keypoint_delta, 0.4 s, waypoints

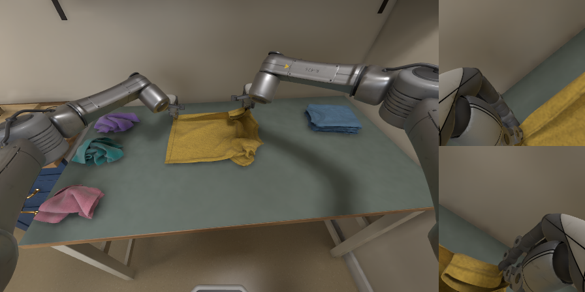R 117 450 664, 0 97 26, 0 -26 97, 0, tips 20 57 130, 28 65 137, 5 49 130, -11 53 131. L -204 523 700, 0 98 20, -1 20 -98, 0, tips 18 -48 131, 18 -63 135, 5 -59 134, -11 -56 131. Base. Head 0 46. Camera 1346, 0 72 69, 100 0 0

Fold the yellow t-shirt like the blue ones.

R502522460500499506500498506t502524485i493472488m500499499 L500503488499501499499501499t503471484i504523490m500508496r500500500 B500500500
